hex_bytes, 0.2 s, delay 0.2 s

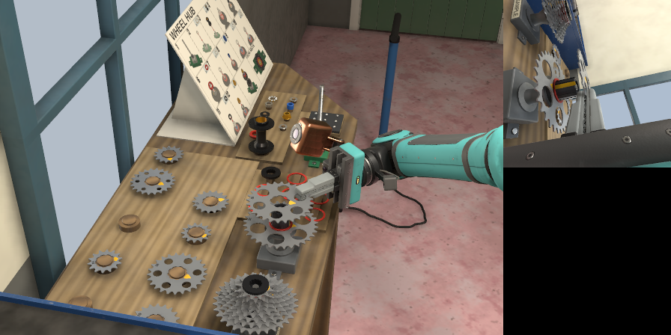R 91 772 1035, -84 0 -54, 0 -100 0, 1. Base. Camera 896, 0 57 82, 100 0 0

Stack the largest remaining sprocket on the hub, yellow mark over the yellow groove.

8107CC7EF8037E3801FFF800800800
